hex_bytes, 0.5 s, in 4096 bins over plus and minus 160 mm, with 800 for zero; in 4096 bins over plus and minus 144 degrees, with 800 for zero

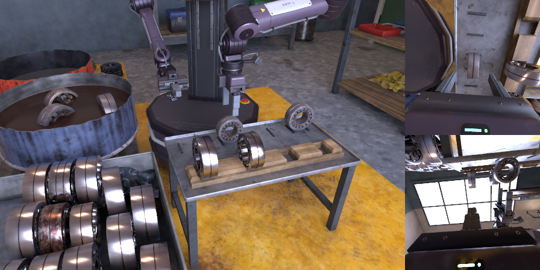R -93 432 998, 28 0 -96, 96 0 28, 0. L 85 433 884, 0 100 0, 28 0 -96, 76. Base. Camera 872, -1 52 85, 100 1 0

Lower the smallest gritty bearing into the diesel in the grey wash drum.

800800800800800800FF87FF8039FE8018017F94E5800800800
